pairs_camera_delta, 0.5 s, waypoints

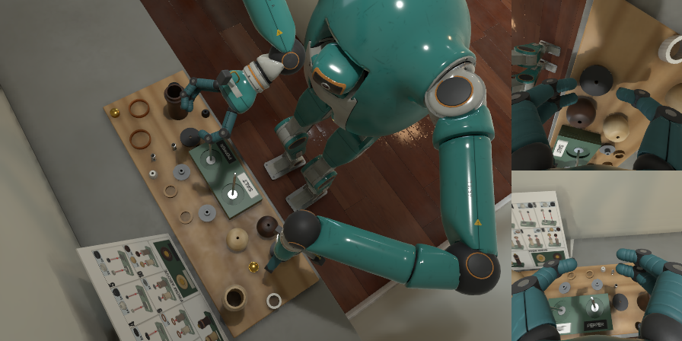R -132 -101 819, -83 53 19, -48 -85 23, 52, tips 0 -35 132, 12 33 133, -12 34 133. L 66 193 966, -9 35 93, -60 73 -33, 52, tips 0 35 132, 12 -34 133, -12 -34 133. Base. Camera 1010, 9 -34 -94

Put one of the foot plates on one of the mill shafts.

R: position x=-14 y=-28 z=+38 rotation rx=+5.1 ry=+20.0 rz=+6.8 grip=+1 thumb thumb_x=+0 thumb_y=+0 thumb_z=-1 index index_x=+0 index_y=+0 index_z=+0 middle middle_x=+0 middle_y=+0 middle_z=+0 | L: position x=+0 y=+0 z=+0 grip=+1 thumb thumb_x=+0 thumb_y=+0 thumb_z=+0 index index_x=+0 index_y=+0 index_z=+0 middle middle_x=+0 middle_y=+0 middle_z=+0
